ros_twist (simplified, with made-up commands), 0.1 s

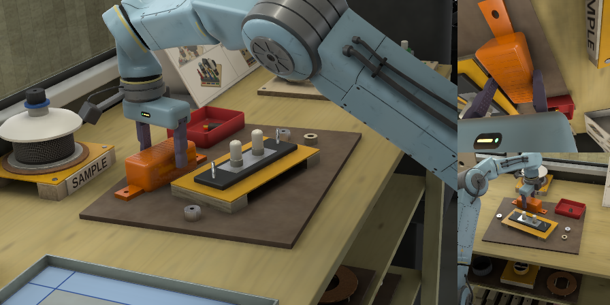R 685 -89 909, 1 0 -100, 97 -23 1, 63. Camera 96 807 1331, 42 -83 -38, -90 -43 -6

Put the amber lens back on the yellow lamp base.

twist: {linear: {x: -0.002, y: 0.005, z: -0.007}, angular: {x: 0.00, y: 0.00, z: 0.00}}
gripper: {position: 0.063}
